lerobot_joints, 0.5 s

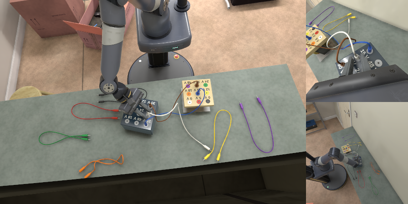R joints 29 48 93 58 52 -128, 529 -92 118, 38 55 -74, 83 -57 0, 24. Torso joints 545. Base. Camera 811 -22 968, -36 -4 -93, 9 99 -8
{"j1.pos": 29.3, "j2.pos": 48.4, "j3.pos": 92.8, "j4.pos": 58.0, "j5.pos": 51.9, "j6.pos": -127.7, "grip.pos": 22, "t1.pos": 545.3, "forward.pos": 0.0, "left.pos": 0.0, "turn_left.pos": 0.0}

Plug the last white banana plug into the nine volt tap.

{"j1.pos": 30.9, "j2.pos": 44.4, "j3.pos": 95.2, "j4.pos": 58.2, "j5.pos": 51.5, "j6.pos": -123.3, "grip.pos": 24, "t1.pos": 545.4, "forward.pos": 0.1, "left.pos": 0.0, "turn_left.pos": 0.0}
